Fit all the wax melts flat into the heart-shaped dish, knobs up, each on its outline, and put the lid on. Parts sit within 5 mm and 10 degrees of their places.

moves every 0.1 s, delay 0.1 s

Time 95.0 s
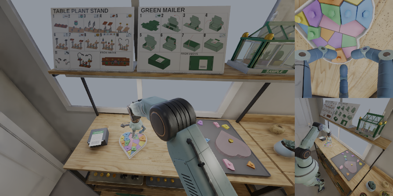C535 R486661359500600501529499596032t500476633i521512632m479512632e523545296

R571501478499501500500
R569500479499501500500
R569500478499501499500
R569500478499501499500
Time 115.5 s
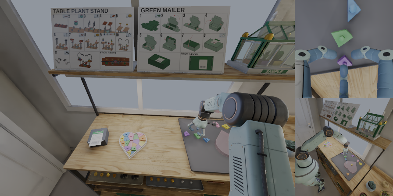C535 R597665368500600500430500429032t500476632i521512632m479512632e576550302

R507508500
R502504500
hold
hold
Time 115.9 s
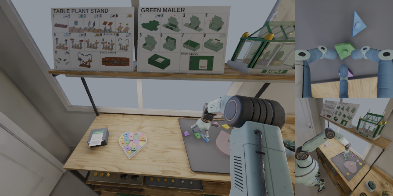C535 R600668368500600500432500427032t500476632i521512632m479512632e577551303

hold
R499504500t500506500i496498500m504498500
R499508499500499500500
R499512499i496498500
R500513499t500503500i496498500m504498500
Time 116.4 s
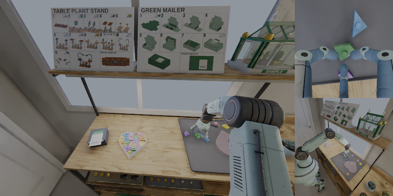C535 R600670367501600500432500427024t500481632i518511632m482511632e577553304

R500512499t500503500i496498500m504498500
R500509500i496498500m504498500
R500505500t500503500i496497500m504498500
Rt500504500i496497500m504498500
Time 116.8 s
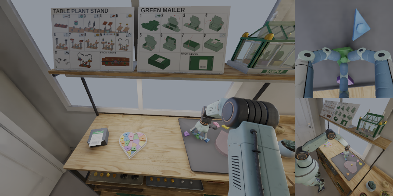C535 R600675367501600500432500427016t500484632i514508632m486509632e578555305

Ri496498501m503498501
Rt500504501i501500501m499500501
Rt500500499i498499499m501499499
Rt500502497i495497496m505497496
